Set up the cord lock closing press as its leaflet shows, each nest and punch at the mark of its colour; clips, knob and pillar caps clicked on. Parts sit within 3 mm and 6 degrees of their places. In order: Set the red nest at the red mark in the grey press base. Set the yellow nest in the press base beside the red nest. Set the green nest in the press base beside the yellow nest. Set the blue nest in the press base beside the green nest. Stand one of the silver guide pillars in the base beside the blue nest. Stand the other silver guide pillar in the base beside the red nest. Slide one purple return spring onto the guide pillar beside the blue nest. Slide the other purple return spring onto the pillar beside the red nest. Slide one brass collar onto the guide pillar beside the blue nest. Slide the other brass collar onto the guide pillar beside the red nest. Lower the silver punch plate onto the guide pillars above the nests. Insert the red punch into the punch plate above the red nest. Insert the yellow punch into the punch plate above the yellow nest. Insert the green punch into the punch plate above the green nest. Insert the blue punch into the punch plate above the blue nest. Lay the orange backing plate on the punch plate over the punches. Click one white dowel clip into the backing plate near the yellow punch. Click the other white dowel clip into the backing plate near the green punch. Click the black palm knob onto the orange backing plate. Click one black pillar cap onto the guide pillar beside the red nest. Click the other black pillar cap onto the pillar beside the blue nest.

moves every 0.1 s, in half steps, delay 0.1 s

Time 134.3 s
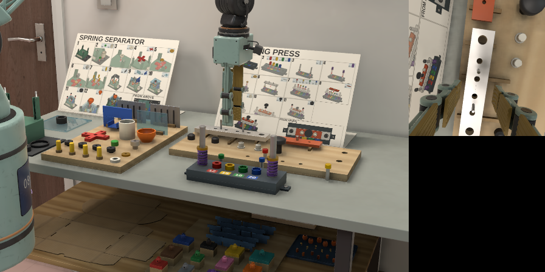C518 R521623686500600499459499409058e467440649

hold
hold
R500512500
R500526500
R502534500
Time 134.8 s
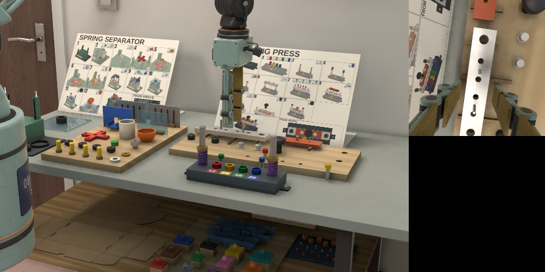C518 R521625686500600500459500409058e468442650

R500530500
R500522500
R500516500
R500508498
hold
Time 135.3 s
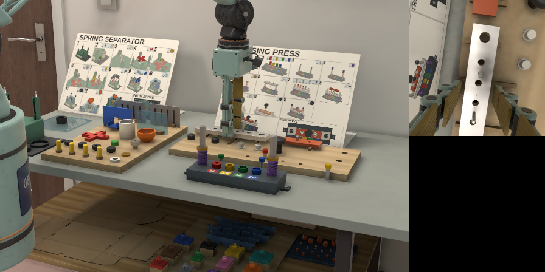C518 R521631686500600500459500409058e471446651

R500500500
R500500502500500500476
hold
R500500500
hold
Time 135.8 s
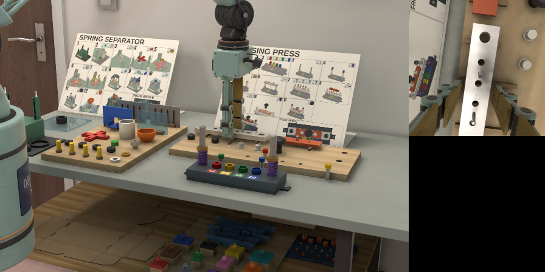C518 R521631686500600500459500409045e471445651

hold
hold
R500498498
R499484492
R501466482
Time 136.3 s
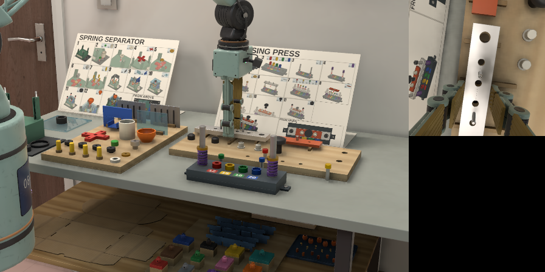C518 R521630685500600500459500409043e470445650

R501448456
R501440430
R499438410
R499442402
R500450396
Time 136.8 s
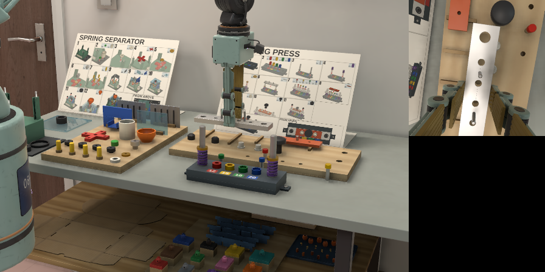C518 R521616667501600502459502409043e465431635

R500452394
R500456394
R500458394
R500460392
R500464390
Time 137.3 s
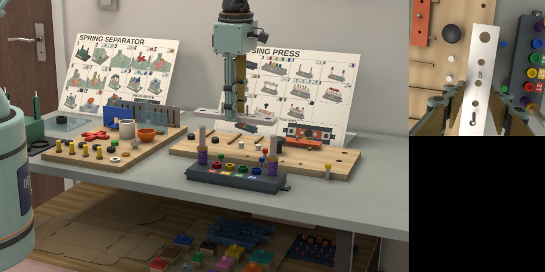C518 R521605639501600502459502409043e461421615

R500468390
R500474392
R499482404
R500494422
R502506450
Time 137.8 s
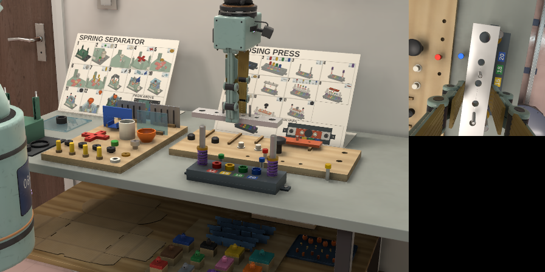C518 R521599613500600502459502409043e458415599

R500512472
R499510490
hold
R500498500498500500500
hold
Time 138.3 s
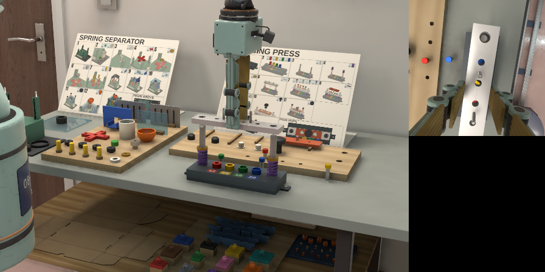C518 R521601609500600500459500409043e459416598

hold
R500504500
R502510500
R502516500
R500516500
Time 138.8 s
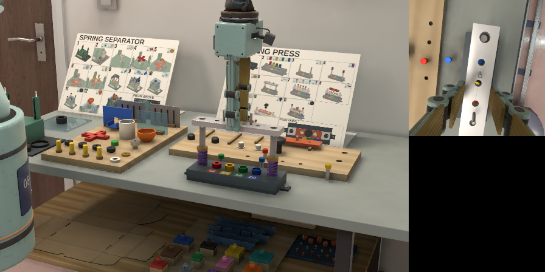C518 R521604609500600500459500409043e461418598

R500516500
R500518500
R500528500
R500536500
R500538500
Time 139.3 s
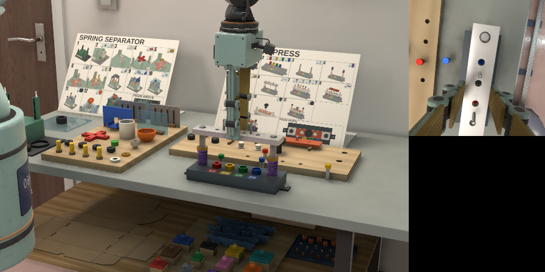C518 R521611609500600500459500409043e467422599

R498534500
R500530500
R500524500
R500510500
hold
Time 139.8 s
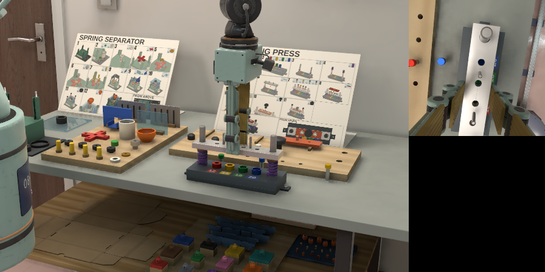C518 R521618609500600500459500409043e472426600

hold
R500502500500500500510
hold
hold
hold
hold
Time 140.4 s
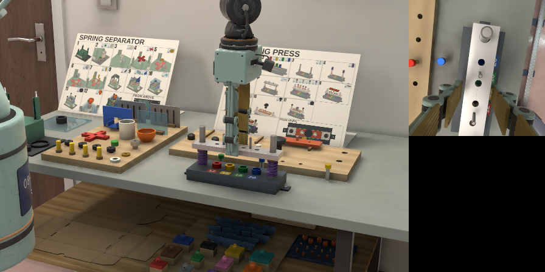C518 R521618609500600500459500409054e472427600

hold
R500490500
R500474500
R504450506
R511428515
R525426536500500500474
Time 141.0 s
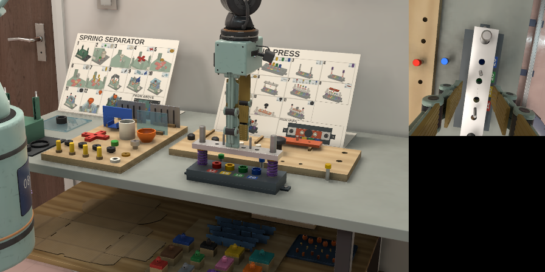C518 R522609610500600500459500409054e465421600

R543448561
R558488578
R560524582
R558550578
R549566568
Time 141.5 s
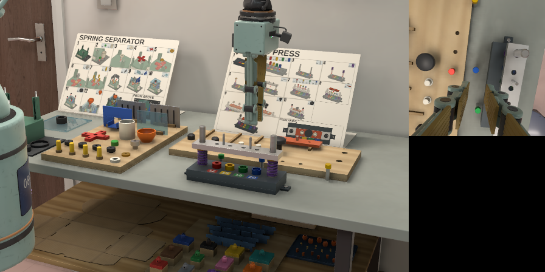C518 R535607629499600499459498409028e470427610

R540572555
R529570540
R518556525
R507540512
R500524504
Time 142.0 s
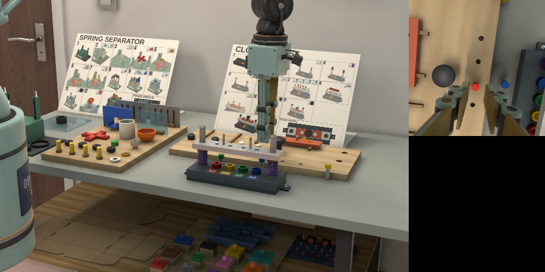C518 R542622638499600499459499409028e481439618

R500510500
hold
hold
hold
R500514500
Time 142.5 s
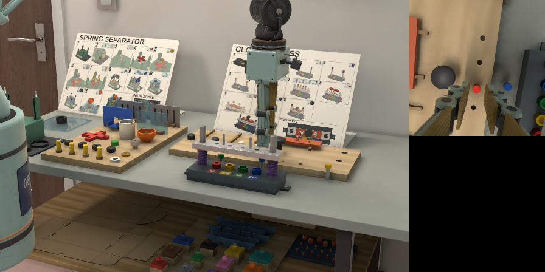C518 R542623638500600500459500409028e481439618

R500528500
R502530500
R500522500
hold
hold
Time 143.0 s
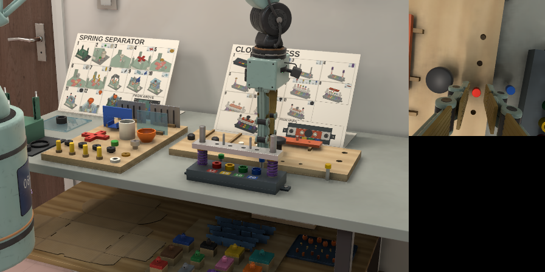C518 R542629638500600500459500409028e484443619

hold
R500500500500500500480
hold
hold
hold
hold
